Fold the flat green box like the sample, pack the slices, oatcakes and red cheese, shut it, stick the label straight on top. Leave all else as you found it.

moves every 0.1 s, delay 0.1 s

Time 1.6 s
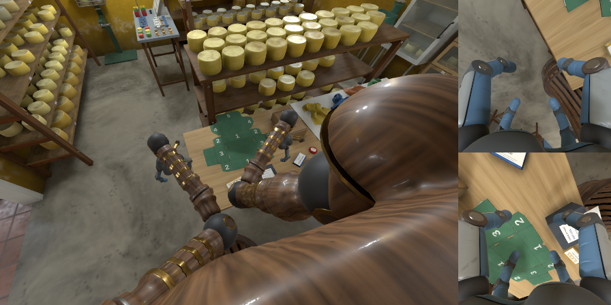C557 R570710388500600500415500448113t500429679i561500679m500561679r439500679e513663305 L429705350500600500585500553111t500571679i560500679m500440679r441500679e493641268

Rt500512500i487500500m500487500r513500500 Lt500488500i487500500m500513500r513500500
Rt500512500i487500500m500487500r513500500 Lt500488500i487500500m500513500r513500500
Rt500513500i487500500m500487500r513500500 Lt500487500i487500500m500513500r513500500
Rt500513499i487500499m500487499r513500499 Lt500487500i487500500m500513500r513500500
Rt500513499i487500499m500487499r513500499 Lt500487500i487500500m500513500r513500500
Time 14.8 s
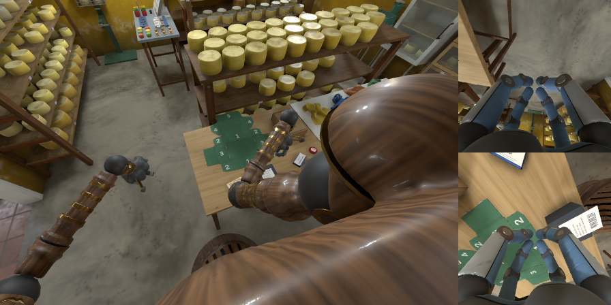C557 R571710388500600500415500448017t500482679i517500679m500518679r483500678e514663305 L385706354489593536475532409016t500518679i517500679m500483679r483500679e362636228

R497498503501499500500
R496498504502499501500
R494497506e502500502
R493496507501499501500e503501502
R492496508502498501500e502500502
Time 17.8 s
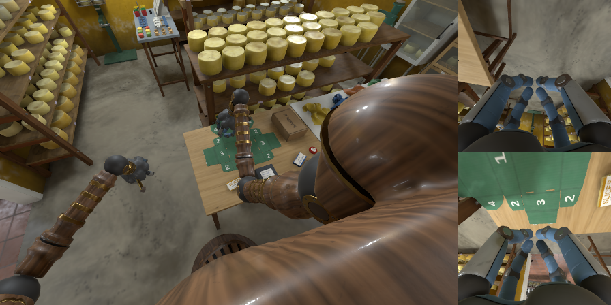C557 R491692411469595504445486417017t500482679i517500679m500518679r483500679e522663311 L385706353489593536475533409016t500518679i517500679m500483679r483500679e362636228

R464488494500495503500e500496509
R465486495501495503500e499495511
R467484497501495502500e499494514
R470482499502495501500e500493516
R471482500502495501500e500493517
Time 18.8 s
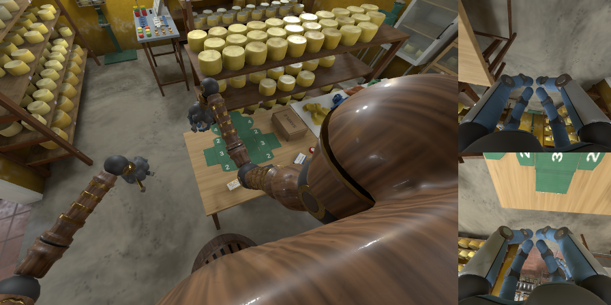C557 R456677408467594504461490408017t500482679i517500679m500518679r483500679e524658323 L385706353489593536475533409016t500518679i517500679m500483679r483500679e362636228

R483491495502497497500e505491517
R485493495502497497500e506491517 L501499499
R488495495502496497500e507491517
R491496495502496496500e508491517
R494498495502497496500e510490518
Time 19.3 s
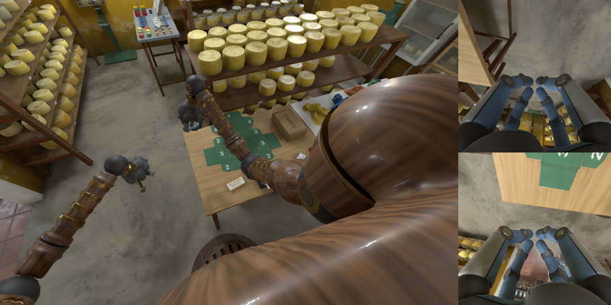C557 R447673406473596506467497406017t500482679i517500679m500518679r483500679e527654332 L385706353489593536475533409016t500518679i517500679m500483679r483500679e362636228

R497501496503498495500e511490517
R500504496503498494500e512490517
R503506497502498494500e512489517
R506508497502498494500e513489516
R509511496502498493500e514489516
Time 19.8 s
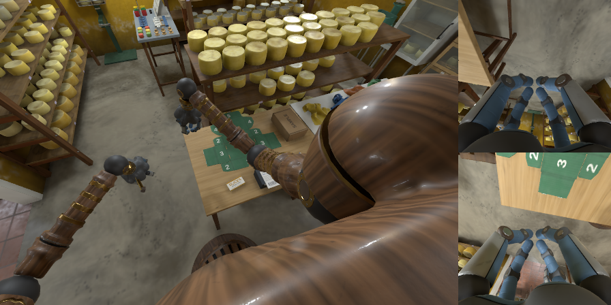C557 R446676404484598510471505404017t500482679i517500679m500518679r483500679e534649340 L385706353489593536475533409016t500518679i517500679m500483679r483500679e362636228

R512514496502498492500e515489515
R515516496501499492500e516489514
R518518496501500492500e517489514
R521520496501501492500e518489513
R523520497501502493500e518489511
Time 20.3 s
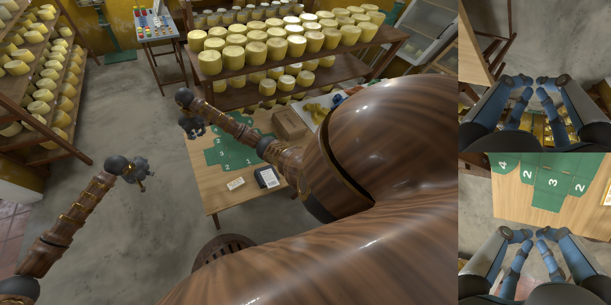C557 R455685403500599513474513404017t500482679i517500679m500518679r483500679e544644347 L385706353489593536475533409016t500518679i517500679m500483679r483500679e362636228

R524520498502506494500e519490510
R523520499503511497500e520490509
R519518499504515500500e519491508
R513514500504517503500e516492506
R507510501504518505500e513493505
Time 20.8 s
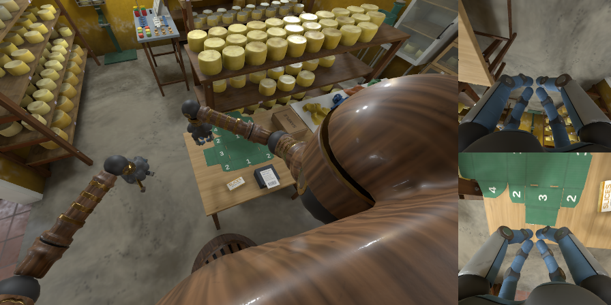C557 R466696402509598518457520412017t500482679i517500679m500518679r483500679e556639351 L385706353489593536475533409016t500518679i517500679m500483679r483500679e362636228

R504507501504518506500e511494504
R502505500504517507500e510496502
R501504500503517508500e510496501
R500503499503517509500e509496501
R499503499502516509500e508497501
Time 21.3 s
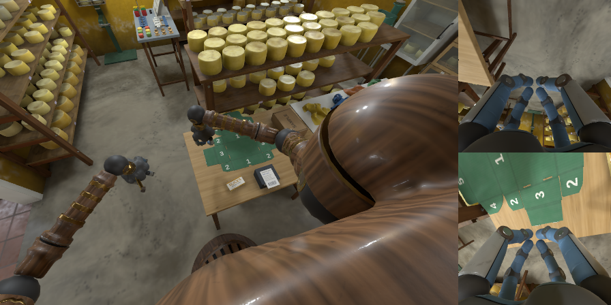C557 R467701403503597523428518434017t500482679i517500679m500518679r483500679e563637352 L385706353489593536475533409016t500518679i517500679m500483679r483500679e362636228

R499503499502515508500e507497502
R499502499502515508500e507497502
R499502499501514508500e507497501
R499502498500514508500e506497500
R499501497500514508500e506498500
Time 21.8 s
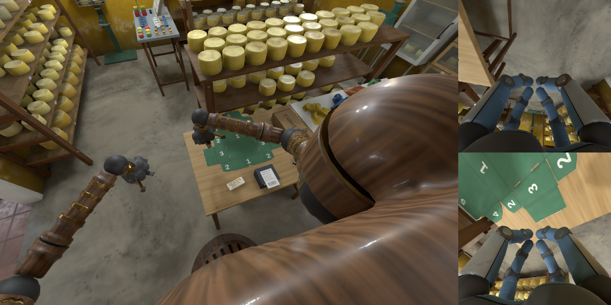C557 R466702403495596527409507458017t500482679i517500679m500518679r483500679e569636352 L385706353489593536475533409016t500518679i517500679m500483679r483500679e362636228

R499501497500513508500e507498500
R499502497500512507500e506498501
R500502497500511507500e506497501
R500501497500511507500e506498500
R500500497499510507500e504498500
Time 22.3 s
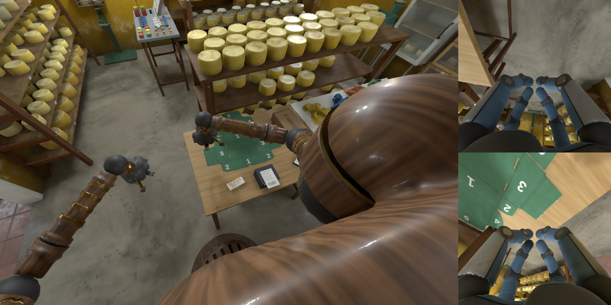C557 R465704402488595529402493481017t500482679i517500679m500518679r483500679e573635352 L385706353489593536475532409016t500518679i517500679m500483679r483500679e362636228

R500501496499510506500e504498500
R500501497499509506500e503498501
R500501497499508505500e503498501
R500501496499508505500e502498500
R500501496499508505500e502499500
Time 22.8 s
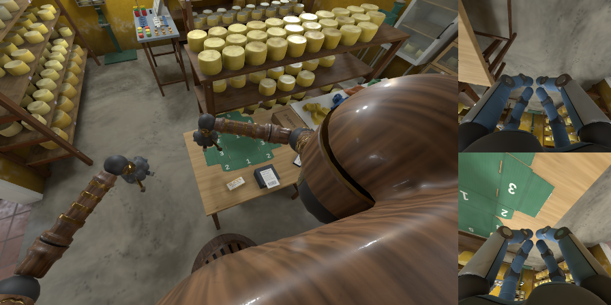C557 R465705401483594530402482500017t500482679i517500679m500518679r483500679e577634351 L385706353489593536475532409016t500518679i517500679m500483679r483500679e362636228

R500500497498507504500e502499501
R500500497498506504500e501499501
R500500497499505504500e502499500
R500501496499504503500e501499500
R500500497499504503500e500499501
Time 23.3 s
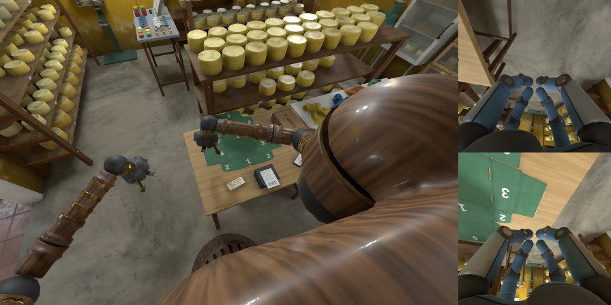C557 R464705400479593530404475512017t500482679i517500679m500518679r483500679e579633351 L385706353489593536475532409016t500518679i517500679m500483679r483500679e362636228

R500500498500504502500
R501500498500503502500e499499501
R501499498499502501500e499498502
R501499499499501501500e498499502
R500500499500501501500e498500501
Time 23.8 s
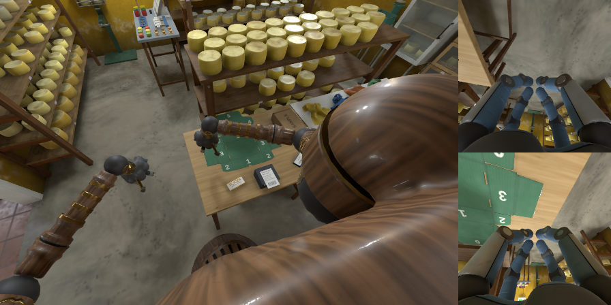C557 R464705399478593530406472518017t500482679i517500679m500518679r483500679e580633350 L385706353489593536475532409016t500518679i517500679m500483679r483500679e362636228

hold
R500499498
hold
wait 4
R501499500
hold
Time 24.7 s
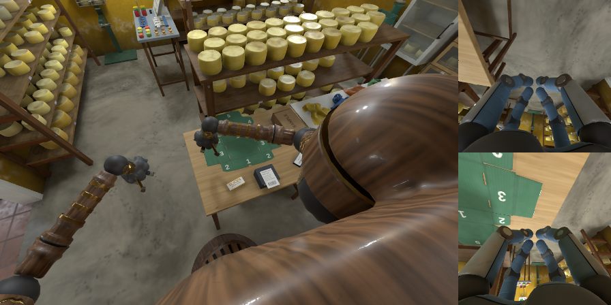C557 R464706399478593530406471519017t500482679i517500679m500518679r483500679e581633350 L385706353489593536475532409016t500518679i517500679m500483679r483500679e362636228

hold
hold
B501499499
B503493497
B507483493
B511473489
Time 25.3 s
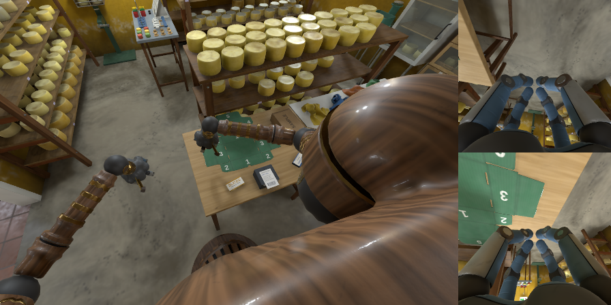C557 R465705400478593530406471519017t500482679i517500679m500518679r483500679e581633351 L385706354489593536475533409016t500518679i517500679m500483679r483500679e363636228

B515464485
B517457481
B520450479
B522445477
B523442475
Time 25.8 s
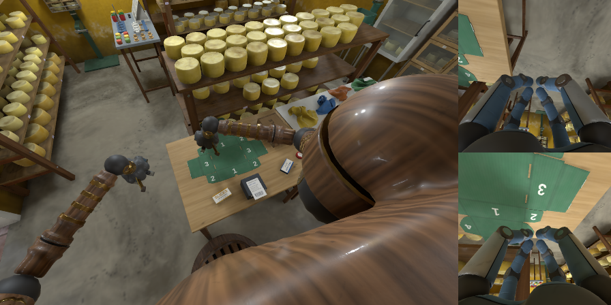C557 R465706400478593530406471519017t500482679i517500679m500518679r483500679e578633348 L385706354489593536475533409016t500518679i517500679m500483679r483500679e361636225

B524440474
B524439474
B523440474
B522443475
B521447477
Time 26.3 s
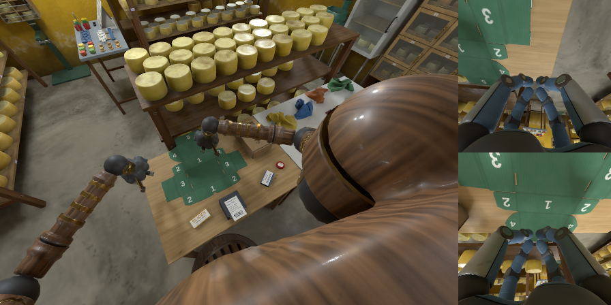C557 R464706399478593530406471519017t500482679i517500679m500518679r483500679e577633347 L385706353489593536475532409016t500518679i517500679m500483679r483500679e360636223

B519453479
B517460482
B513468486
B509477490
B506487494
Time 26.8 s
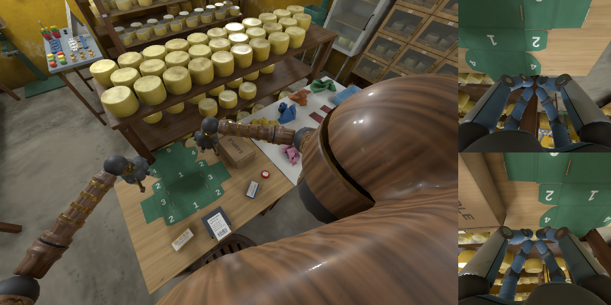C557 R464706398477593530406471519017t500482679i517500679m500518679r483500679e579633348 L384706352489593536475532409016t500518679i517500679m500483679r483500679e360636225

hold
hold
hold
hold
hold
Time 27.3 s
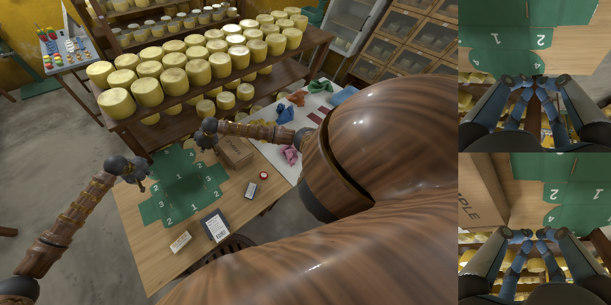C557 R464705399478593530406471519017t500482679i517500679m500518679r483500679e581633351 L385706353489593536475533409016t500518679i517500679m500483679r483500679e363636228

hold
hold
hold
hold
hold
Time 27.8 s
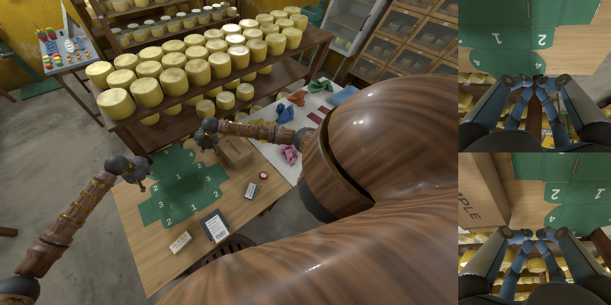C557 R464706399478593530406471519017t500482679i517500679m500518679r483500679e581633350 L385706353489593536475532409016t500518679i517500679m500483679r483500679e362636228

hold
hold
Re498503503 Le499503503
R500498499e499506504 L501498499e498506503
R500498499e499507504 Le497507504
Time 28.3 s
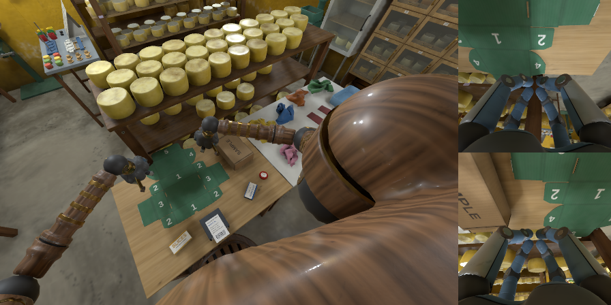C557 R464704399478593530406471519017t500482679i517500679m500518679r483500679e581632350 L385704353489593536475532409016t500518679i517500679m500483679r483500679e362635228

Re499507505 Le497506504
Re499508505 Le496508504
Re499510505 L500499499e496510504
Re499511506 Le496511504
Re499511506 Le495511505
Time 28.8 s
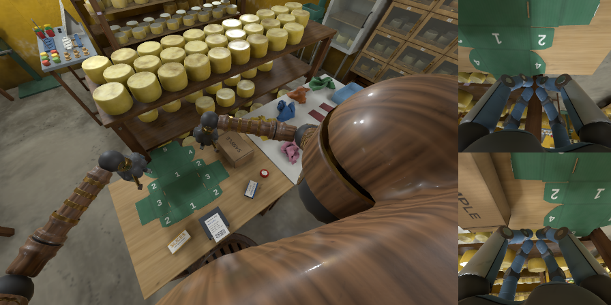C557 R464697399477593530406471519017t500482679i517500679m500518679r483500679e582629352 L385697353489593536475533409016t500518679i517500679m500483679r483500679e360633229

Re499512507 Le495512505
Re498512507 Le495513505
Re498512507 Le495512505
Re498512507 Le495511506
Re498512507 Le495512506
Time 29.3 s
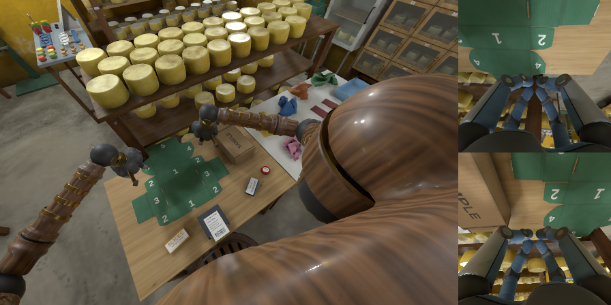C557 R464686399478593530406471519017t500482679i517500679m500518679r483500679e582625355 L385686353489593536475533409016t500518679i517500679m500483679r483500679e357629230

Re498512507 Le495513506
Re497513507 Le495512506
Re497512507 Le495512506
Re497511507 Le496512506
Re497511507 Le496511506
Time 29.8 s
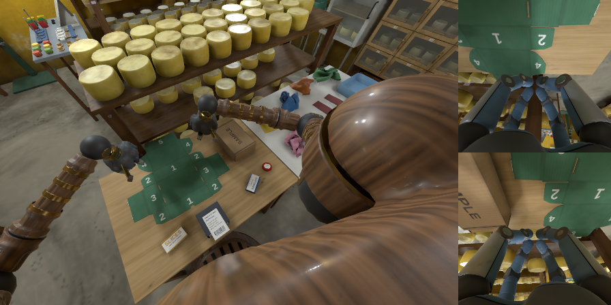C557 R464674399478593530406471519017t500482679i517500679m500518679r483500679e582621359 L385674353489593536475533409016t500518679i517500679m500483679r483500679e354624232

Re497511507 Le496511506
Re497511507 Le496511506
Re497511507 Le496511507
Re497510506 Le496509506
Re497508505 L500500499e497507505
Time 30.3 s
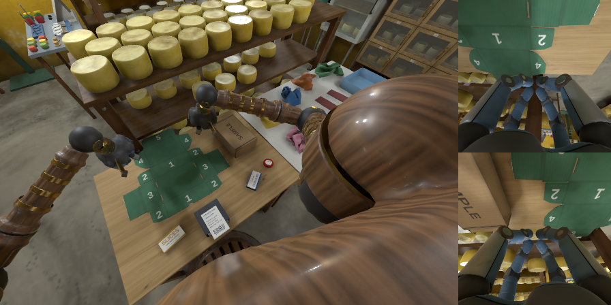C557 R464664399478593530406471519017t500482679i517500679m500518679r483500679e582616362 L385664353489593536475532409016t500518679i517500679m500483679r483500679e352620234

Re497505504 Le498505504
R500500499e497504503 Le499505504
Re498503502
L500500499
hold
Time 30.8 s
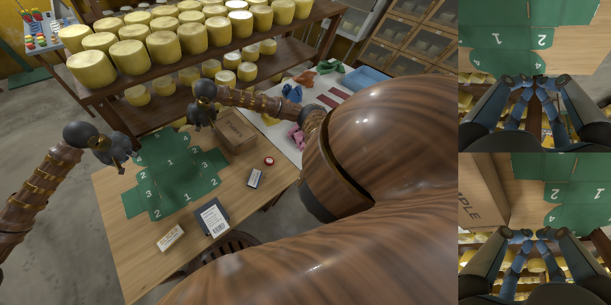C557 R464659400478593530406471519017t500482679i517500679m500518679r483500679e581615363 L385659353489593536475532409016t500518679i517500679m500483679r483500679e350619236

hold
R497505502500500497500 L501506508499500499500
R494511506499501494500 L503512518497500497500
R490516510499502492500 L505520528496501496500
R487520513499502490500 L507526536495501495500
R484525516499502487500 L507529541494501494500
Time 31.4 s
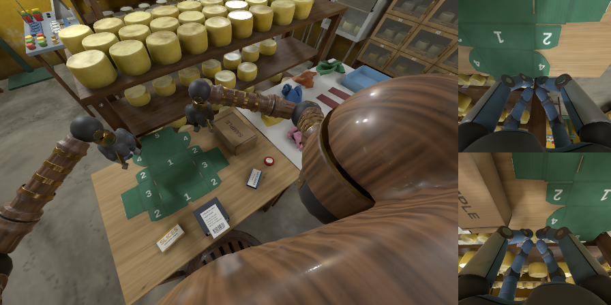C557 R461665403487595529404481521017t500482679i517500679m500518679r483500679e570613368 L386666363494595531476529407016t500518679i517500679m500483679r483500679e355619248

R482528518499502484500 L508532543494501494500
R480530519499502484500 L507534539496501495500e521497542
R480531519499502484500 L506534531497501496500e520499534
R482528517499502485500 L504532519498500497500e518504522
R484523514500502488500 L502532509e514508512
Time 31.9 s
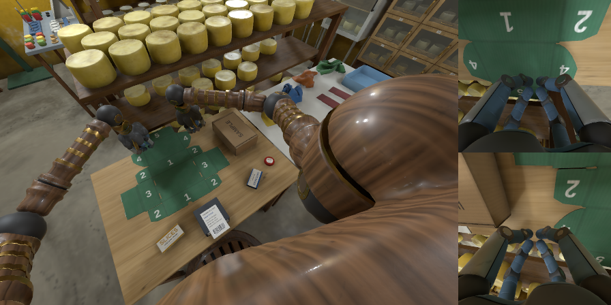C557 R453680413514596525403508524017t500482679i517500679m500518679r483500679e546608373 L391683382503598521476521405016t500518679i517500679m500483679r483500679e364617265

R488518511500501491500 L501527502e510509504
R491514509500501493500 L501520499501500500500
R494509506501501496500 L501514499
R497505503501500498500 L500510499
R499502501 L500507499
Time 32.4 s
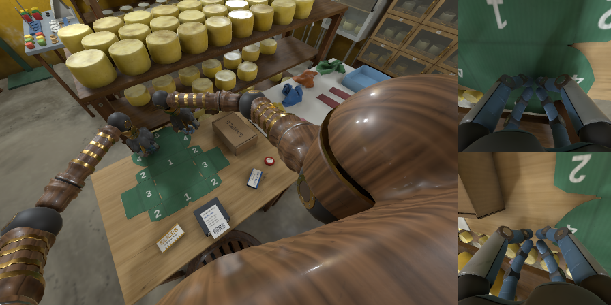C557 R447690419531592523407525527017t500482679i517500679m500518679r483500679e524606372 L391696385505598520477520405013t500516678i517500679m500483679r483500679e369621268

Lt500504502
Lt500506503
hold
Lt500507504
Lt500507504
R501500500 Lt500508504
R501500501 Lt500509505
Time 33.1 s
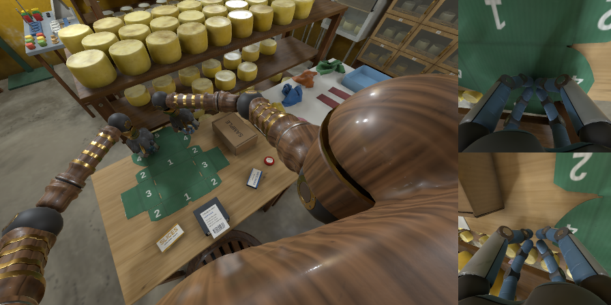C557 R447691420532592524407525527017t500482679i517500679m500518679r483500679e522606372 L391696385505598520477520405012t500514677i517500679m500483679r483500679e369621268

Lr499500501
L501506500t500510505i501500500r499500500
Lt500511505
Lt500511506
R499504499500500498500 Lt500512506
R495512499500501495500
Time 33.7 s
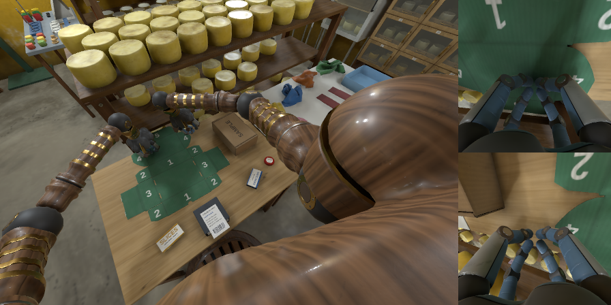C557 R447691420532592524407525527017t500482679i517500679m500518679r483500679e522606372 L391696385505598520477520405013t500515677i518500679m500483679r482500679e369621269

R493516498500501495500 Lt500512506
R495512498500500497500 Lt500513506
R495506496
R491502493e486498496 Lt500514507
R491501493e487497497
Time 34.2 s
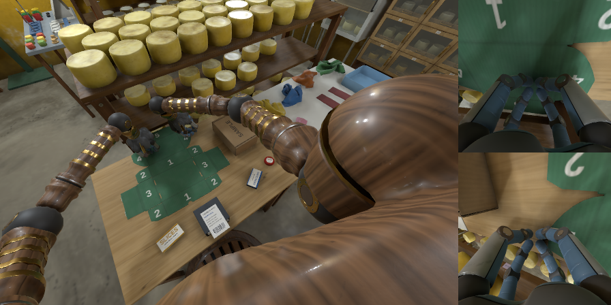C557 R444697420538590523409531527015t500482679i516499678m499516678r483500679e513608369 L391696385505598520477520405014t500516678i518500679m500483679r482500679e369621269

R495501496i502501501 Lt500514507
R500501499496500506500i503502501m502503501
R503501501490500515500i504502502m502504502 Lt500515506
R505502502487500522500i505503502m503505502
R505502502485500524500i505503503
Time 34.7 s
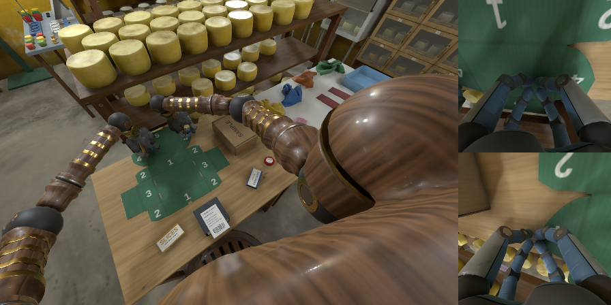C557 R442697418529594517406524525013t500482679i515498677m498515677r483500679e518608370 L391696385505598520477520405014t500516678i518500679m500483679r482500679e369621269

R504500501486500522500i506504503m504506503 Lt500515507
R502497500488500519500i506504503m504507503e531512498 Lt500515507
R501496499487500520500i507504503m504507503
R499496498485500525500 Lt500515507
R497496497483500529500m505507503
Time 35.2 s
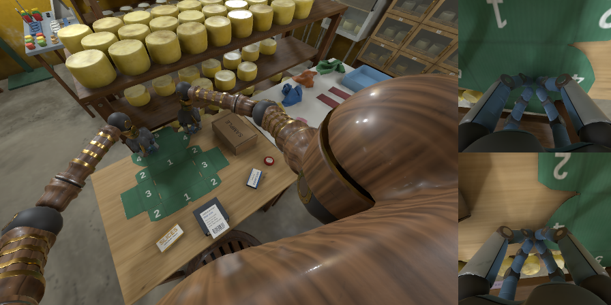C557 R443696419485598490404488524014t500482679i515499678m499516678r483500679e543619368 L391696385505598520477520405015t500517678i518500679m500483679r482500679e369621269

R495495496482500531500i508505504m505508504
R493493495483500528500i509505504
R490491493487500522500i510506505m506509505e497511492 L501509498t500514506
R485489490492500514500m506509505
R480487486497500505500i510505504m506509504
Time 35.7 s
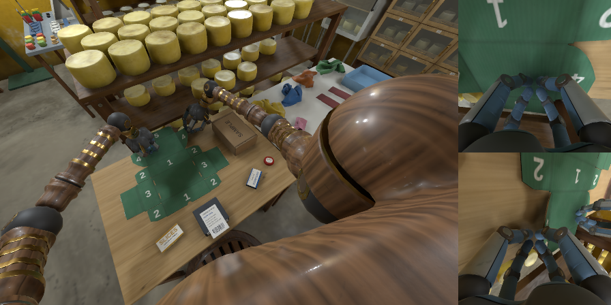C557 R440692418445576466417454532014t500482679i516499678m499516678r483500679e547627362 L390696385504598520477520405016t500518679i518500679m500483679r482500679e368621269

R475490483500500500500m503508503 Lt500513505
R473492483501500498500i504501501m501504501
R472498482i501500501m499502501
R472504482i499499500m498500500e484500500
R476508484i498499499m498499499
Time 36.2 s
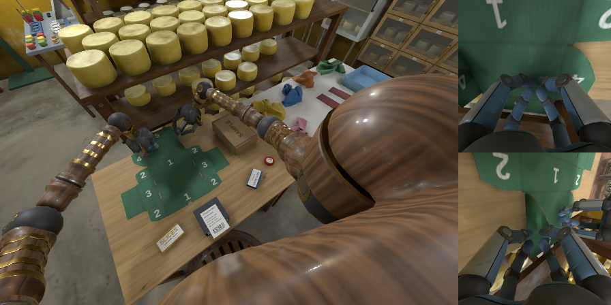C557 R428688410443574465418453533022t500482679i524503681m504523681r483500679e543628362 L391696385505598520477520405015t500517678i518500679m500483679r482500679e369621269

R482510488i498499499m498498499
R492505494501500499500i497499499
R505495502503500497500i497499499m499498499
R517487510504500494500i497498499m499497499
R528483516506500491500
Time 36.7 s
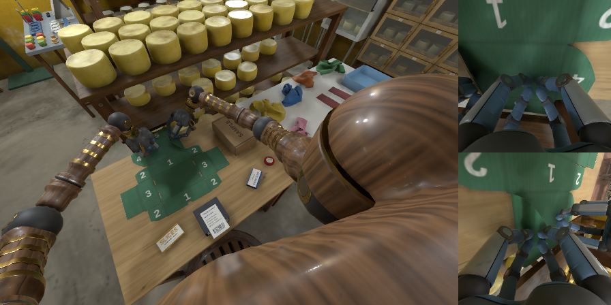C557 R422690406445576466417454532019t500482678i520501680m501521680r483500679e540628362 L391696385505598520477520405015t500517678i518500679m500483679r482500679e369621269

R532482519507500489500m499498499
R532485519507500488500e511478515 Lt500513507
R526489516506500489500
R517493511504500492500
R509496505502500496500
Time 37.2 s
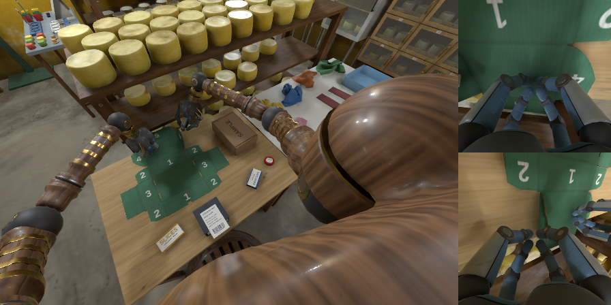C557 R439682416461589477409468528016t500482678i518500679m500518679r483500679e548619368 L390696385504598520477520405015t500517679i518500679m500483679r482500679e369621269

R503498501501500498500
hold
R499500499 Lt500513506
hold
hold
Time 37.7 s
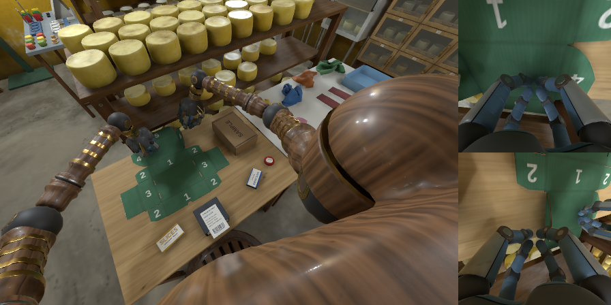C557 R440682417464591478409470527016t500482678i518500679m500518679r483500679e548618368 L390696385504598520477520405015t500517678i518500679m500483679r482500679e369621269

Lt500513505
R499500499
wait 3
R499499498t500494500i506500499m500506500r493500500 L501498498501501500500
R498499497t500491500i508500499m500509500r490500500 L502488497502501501500
R497498496501500499500i508500500 L506483492503502503500
R497496494 L511483484504503504500t500498500e491500488
R497496494 L517487474504504505500t500491496e490504481
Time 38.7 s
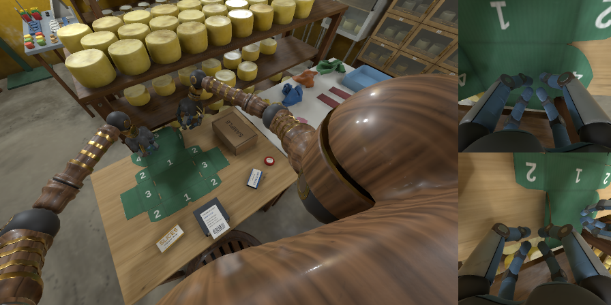C557 R440682416465591478408471527031t500474678i525500678m500524678r475500678e549618367 L392692383503598522475522406027t500529683i518500679m500483679r482500679e367621265

R497497495501500499500 L524492466504506506500t500490496e492510475
R495497495 L531496459505507508500t500493497e494514471
R495497495501500499500 L534497454506507510500e496515470
R495498494501500499500 L535497451506507511500e497513473
R495497494501500499500 L536497451505508511500e498510478
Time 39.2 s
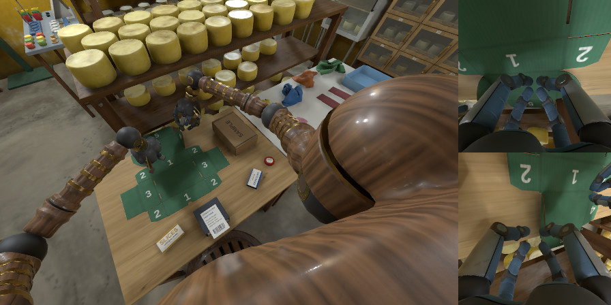C557 R437681414466592480408472527034t500473678i527500679m500526679r473500679e547618368 L406687365492594532461527412016t500518679i518500679m500483679r482500679e362627250

R495497495 L536497452505508511500e499507484
R496497495500499499500 L536496452504508512500e500505489
R496498495 L535496453504507512500e502504496
R497498496501500499500 L533497455504506512500e503503502
R498498497 L528501462503505510500e505503506
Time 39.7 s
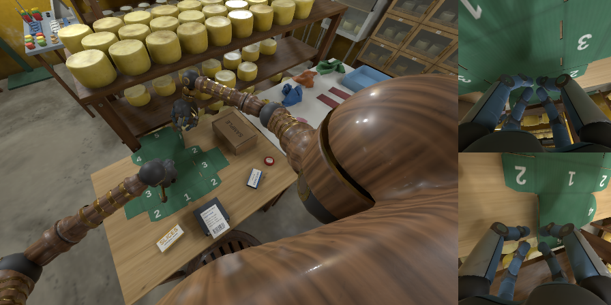C557 R435680412468593480407473526034t500473678i527500679m500526679r473500679e545617369 L425685339478587545443526422016t500518679i518500679m500483679r482500679e361631240

R498497497 L522505470502504508500
R498498497500500499500 L514513480501503506500
R498499498 L509518488500502504500
R499499498 L504520494
R499499498501500500500 L501519498
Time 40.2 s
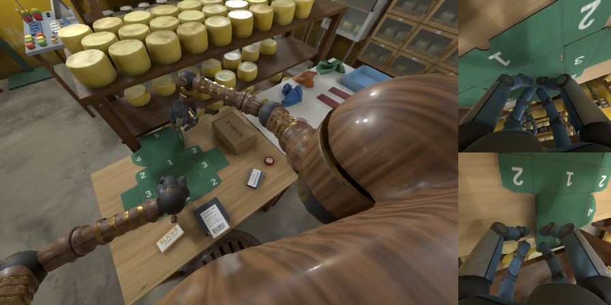C557 R433679411469593481407475526034t500473678i527500679m500526679r473500679e544617369 L435689325470581551434521428016t500518679i518500679m500483679r482500679e364633242

L500515499
R500499498 L500510499
L500506498i501500501
R500499499 L499503499
Li505502503
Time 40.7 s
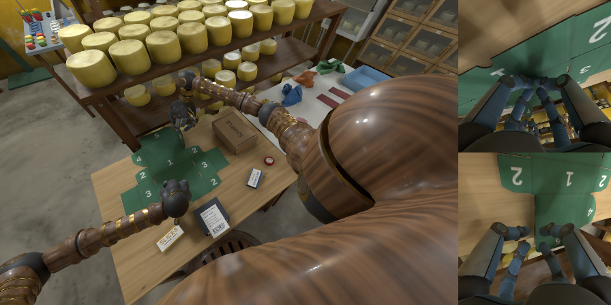C557 R433679411469593482407474526034t500473678i527500679m500526679r473500679e544617370 L435696325470581550434520428015t500517678i514499676m500483679r482500679e365635241

Li506502504
R499501499 Li507502504
R497508497 L499505500i508503504
R494516495499500501500 L499508500t500502501i509503505
R492522494499500502500 Li510503505
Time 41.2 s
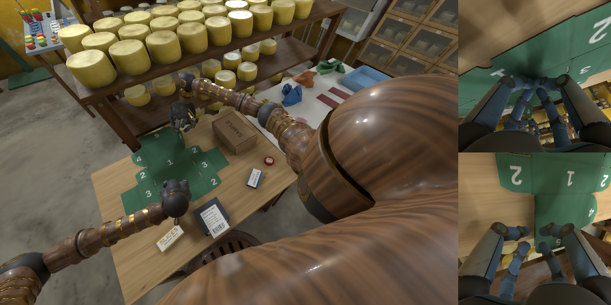C557 R432681410469593481407474526034t500473678i527500679m500526679r473500679e543617369 L435696325470581550434520427014t500516678i513498676m500483679r482500679e364635241

R491524495499500503500 L500508500t500503501i511504506
R494518497e494506496 Lt500504502i513504506
R497510497500500501500e496502499 Li514505507
R499504498500500501500e497501499 Lt500505503i515505507
Re498500500 Li517505508
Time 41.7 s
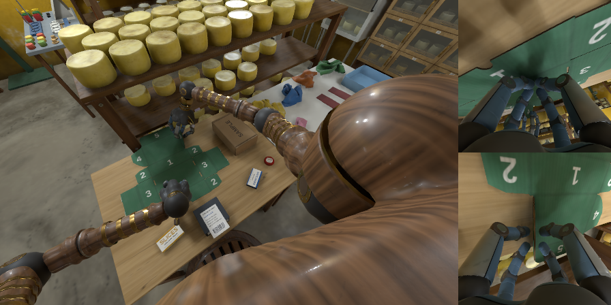C557 R428691409466592480408472526034t500473678i527500679m500526679r473500679e540622367 L435696325469581550434520427014t500516678i512498676m500483679r482500679e365635242

Lt500505503i518506508
Lt500506503i519506508
Li520506508
Li521506509
Lt500507504i522507509
Li523507509
Li525507509
Lt500507504i526507510
Lt500508504i527507510
Li528507510
Rt500504500i495500500m500496500r504500500 Li529507510
Li530507511
Rt500504500i495500500m500496500r504500500 Lt500508504i531507511
